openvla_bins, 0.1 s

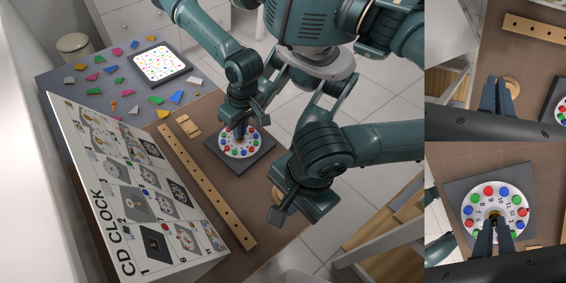R 75 -25 638, 6 58 81, -76 55 -34, 9. L 156 134 477, 6 59 80, -57 -64 51, 3. Base. Camera 1332, -6 -58 -81

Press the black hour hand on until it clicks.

128 131 131 128 128 128 23 128 128 128 128 128 128 15 128 128 128
